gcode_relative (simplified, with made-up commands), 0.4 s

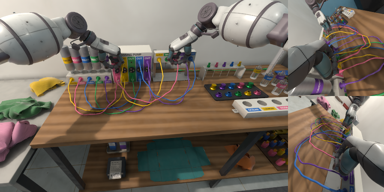R 923 -242 938, 14 -5 -99, 10 99 -3, 0, tips 25 48 134, 27 66 137, 9 54 88. L 921 100 928, 20 -6 -98, -13 99 -9, 0, tips 24 -49 133, 28 -67 135, 9 -54 88. Base. Head -5 38. Camera 263 -7 1248, 78 -6 -62, -8 -100 0

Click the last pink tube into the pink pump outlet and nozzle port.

T1 G91 G1 X8.0 Y0.0 Z0.7
T2 G91 G1 X8.0 Y0.3 Z0.1
T2 M100 (thumb) -0.2 -1.3 0.3
